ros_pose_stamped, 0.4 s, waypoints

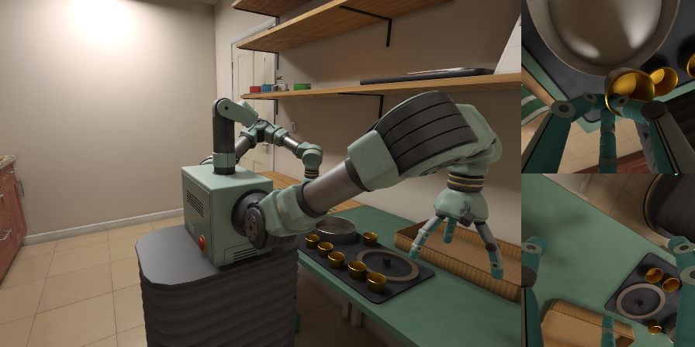R 368 -452 235, 0 0 -100, 0 100 0, 142, tips 0 -82 147, 71 41 147, -71 41 147. L 458 118 121, 0 0 -100, 1 -100 0, 0, tips 0 9 147, 7 -4 145, -7 -4 145. Base. Camera -269 -699 546, 49 84 -24, 86 -51 1
right_pose: {position: {x: 0.3680, y: -0.4516, z: 0.2349}, orientation: {x: 0.000, y: -1.000, z: -0.001, w: 0.001}}
right_gripper: {position: 0.1421}
right_thumb: {thumb_x: 0.0000, thumb_y: -0.0818, thumb_z: 0.1467}
right_index: {index_x: 0.0707, index_y: 0.0408, index_z: 0.1467}
right_middle: {middle_x: -0.0707, middle_y: 0.0408, middle_z: 0.1467}
left_pose: {position: {x: 0.4578, y: 0.1177, z: 0.1206}, orientation: {x: 1.000, y: 0.004, z: -0.001, w: 0.001}}
left_gripper: {position: 0.0002}
left_thumb: {thumb_x: 0.0000, thumb_y: 0.0085, thumb_z: 0.1467}
left_index: {index_x: 0.0070, index_y: -0.0041, index_z: 0.1451}
left_middle: {middle_x: -0.0065, middle_y: -0.0042, middle_z: 0.1450}
base: {forward: 0.0000, left: 0.0000, turn_left: 0.000}

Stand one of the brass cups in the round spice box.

right_pose: {position: {x: 0.3678, y: -0.4509, z: 0.2352}, orientation: {x: 0.000, y: -1.000, z: -0.001, w: 0.000}}
left_pose: {position: {x: 0.5002, y: 0.0807, z: 0.1204}, orientation: {x: 1.000, y: 0.008, z: 0.002, w: 0.003}}
left_gripper: {position: 0.0000}
left_thumb: {thumb_x: 0.0000, thumb_y: -0.0044, thumb_z: 0.1397}
left_index: {index_x: 0.0000, index_y: 0.0045, index_z: 0.1393}
left_middle: {middle_x: -0.0015, middle_y: 0.0049, middle_z: 0.1400}
base: {forward: 0.0003, left: -0.0004, turn_left: 0.000}
